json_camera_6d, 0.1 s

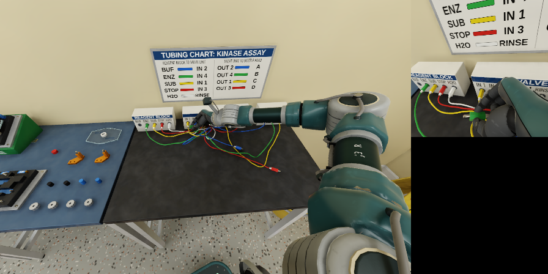R -58 -51 711, -71 53 46, -4 -69 73, 0, tips 11 39 123, 16 59 125, 7 45 62, -10 43 56, -22 42 51. Base. Head -24 46. Camera 597, 0 -69 -72
{"arm": {"position": [-0.058, -0.051, 0.711], "rotation": [-0.700, -0.499, -0.511, -0.042, -0.685, 0.727], "gripper": 0.000, "thumb": [0.011, 0.039, 0.123], "index": [0.016, 0.059, 0.125], "middle": [0.007, 0.045, 0.062], "ring": [-0.010, 0.043, 0.056], "little": [-0.022, 0.042, 0.051]}, "base": [0.000, 0.000, 0.000], "head": [-0.416, 0.803]}

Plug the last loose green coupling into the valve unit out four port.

{"arm": {"position": [-0.061, -0.051, 0.709], "rotation": [-0.681, -0.499, -0.536, -0.070, -0.684, 0.726], "gripper": 0.000, "thumb": [0.020, 0.071, 0.105], "index": [0.023, 0.023, 0.105], "middle": [0.007, 0.045, 0.062], "ring": [-0.010, 0.043, 0.056], "little": [-0.022, 0.042, 0.050]}, "base": [0.000, 0.000, 0.000], "head": [-0.417, 0.803]}
